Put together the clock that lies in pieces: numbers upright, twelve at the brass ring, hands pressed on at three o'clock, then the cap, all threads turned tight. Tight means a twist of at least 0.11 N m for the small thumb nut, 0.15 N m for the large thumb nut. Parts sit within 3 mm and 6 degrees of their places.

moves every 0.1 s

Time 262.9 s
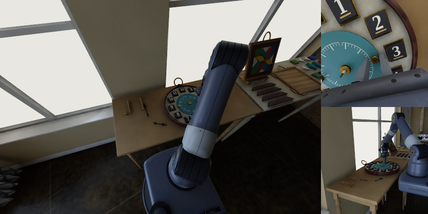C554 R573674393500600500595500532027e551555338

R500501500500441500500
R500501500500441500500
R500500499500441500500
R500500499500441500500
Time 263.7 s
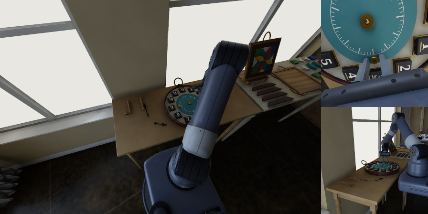C554 R574674393500600500448500586027e551555338

R500501499500440500500
R500500499501440500500
R500501500501440500500
R500501500500441499500
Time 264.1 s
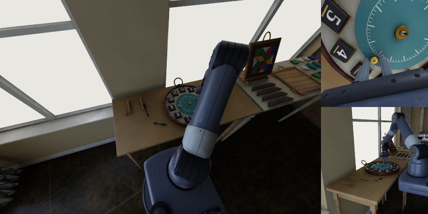C554 R574674393500600500401500512027e552555338

R500501500500441499500
R500500500500441500500
R500501499500442500500
R500501499501441500500
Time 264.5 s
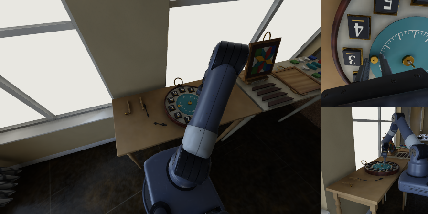C554 R574674393500600500429500430027e551556338

R500501500501441500500
R500501500500441500500
R500501499500441499500
R500500499501441500500
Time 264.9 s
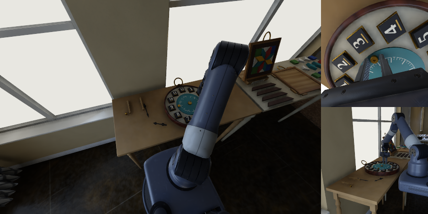C554 R574674393500600500510500400027e551556338

R500500500501441500500
R500501500500441500500
R499501500500455500473
R500501500500478500500
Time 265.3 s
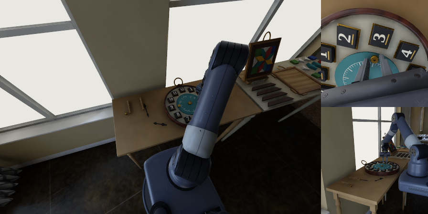C554 R573674393500600500579500439024e551556338

hold
hold
R500501500501500500500
hold
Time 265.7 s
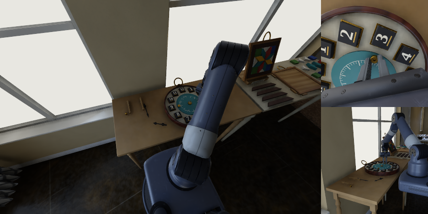C554 R574674393500600500582500443019e551556338

R500501500500513500500
R500501500500537500500
R500501500500554500500
R500501500500560500500
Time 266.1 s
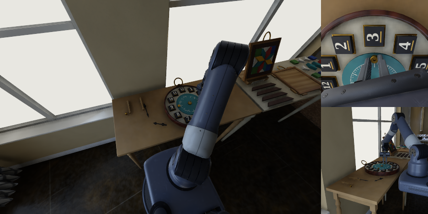C554 R574674393500600500547500412019e551555338

R500501500500559500500
R500501499499559500500
R500501499499559501500
R500501499499559501500
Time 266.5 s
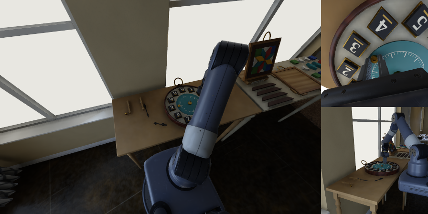C554 R574674393500600500461500408019e551555338

R500501499499560500500
R500500499499560500500
R500500499499559501500
R499500499500559501500
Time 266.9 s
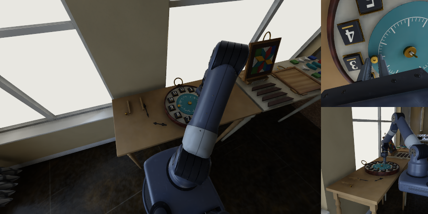C554 R574674393500600500404500473019e551556338

R499500498500560501500
R499500498499559501500
R499500498499560501500
R499500498499559501500
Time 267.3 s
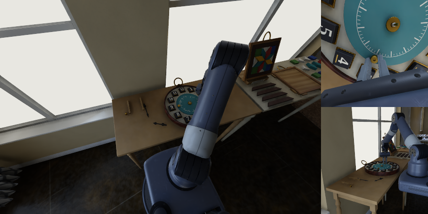C554 R574674393501600500419500559019e551555338

R499500499499559501500
R499500499500559501500
R498500499500559501500
R498500499500559501500
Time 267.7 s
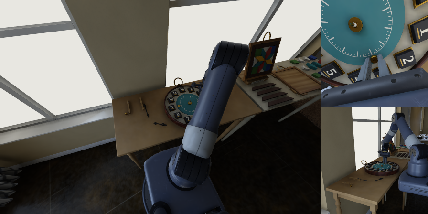C554 R574674393500600500496500600019e551556338

R498500499500559501500
R498500499500560501500
R498500500500559501500
R498500500499559501500
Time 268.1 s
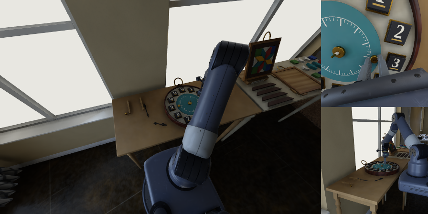C554 R574674393500600500576499565019e551555338

R499500500499559501500
R499500500500559501500
R499500500500546500500
R499500500500523500500
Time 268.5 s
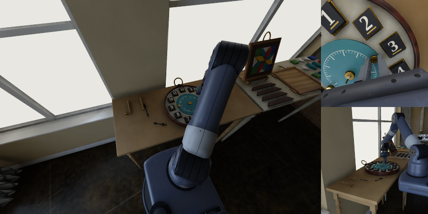C554 R574674393500600500600500490019e551556338

hold
hold
R499500500500500500510
R499500500500500500508
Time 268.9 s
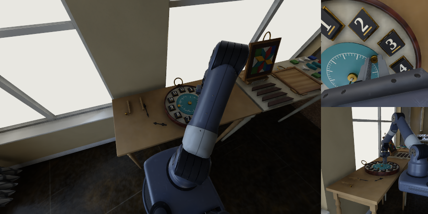C554 R574674393500600500599500484019e551556338

hold
hold
R500501500500496500500
R500501500500477500500
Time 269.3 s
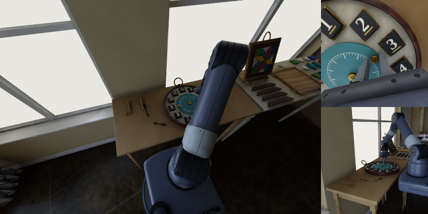C554 R573674393500600500599500487027e551555338

R500501499500456500500
R500501499500447500500
R500501500501446500500
R500501500501446500500
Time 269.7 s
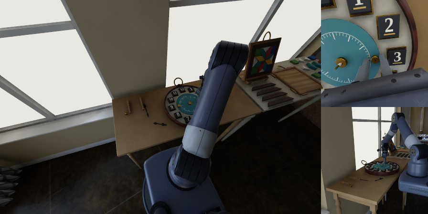C554 R573674393500600500583500556027e551555338

R500500499500446500500
R500500499500446500500
R500501500500445500500
R500501500500446500500
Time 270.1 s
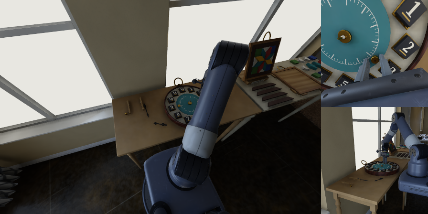C554 R573674393500600500516500599027e551555338

R500501500500445500500
R500501500500445500500
R500501500500446500500
R500501499501445500500
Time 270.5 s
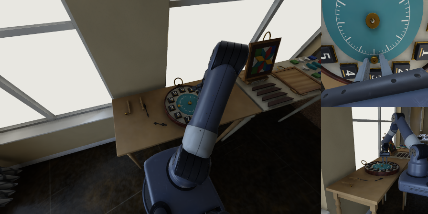C554 R573674393500600500438500578027e551556338

R500501499501445500500
R500500500500446500500
R500500500500450500473
R500501500500468500500
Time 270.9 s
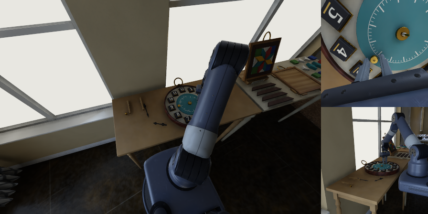C554 R573674393500600500400500509026e551555338

R500501499500489500500
hold
R499501500500504500500
R499501500500524500500
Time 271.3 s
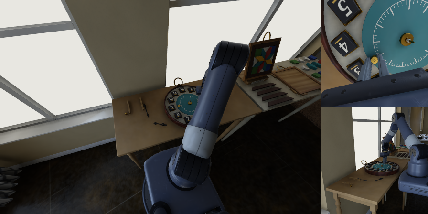C554 R574674393500600500400500502018e551555338

R499501500500546500500
R499501500500556500500
R499501500500558500500
R499501500499558500500
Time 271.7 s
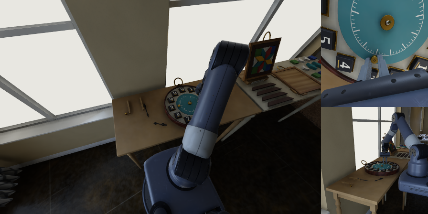C554 R574674393500600500429500570018e551555338

R499501500499558500500
R499501499500557500500
R500501499500558500500
R500501499500558501500
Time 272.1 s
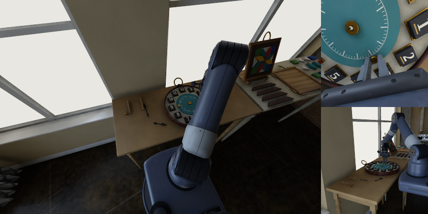C554 R574674393501600500507500600018e551555338

R499501499500558501500
R499501499500557500500
R499501499499553500500
R499501499500533500500
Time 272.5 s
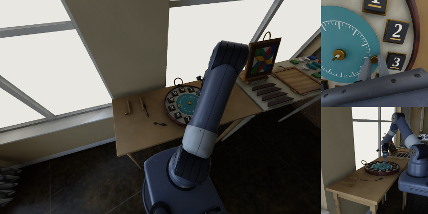C554 R574674393500600500579500562018e551555338

R499501499500513500500
hold
hold
R499501499500500501510
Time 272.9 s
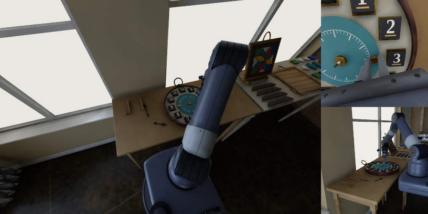C554 R574674393501600500585499553018e551555338

R499501499500500501509
hold
hold
hold
hold
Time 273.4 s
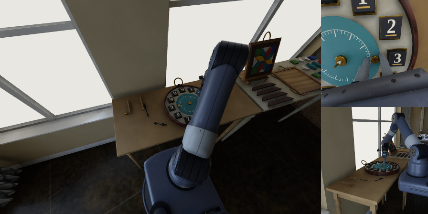C554 R573674393500600500585500553027e551555338

R500496499
R498490498
R490483493500497500500
R480480487500493500500
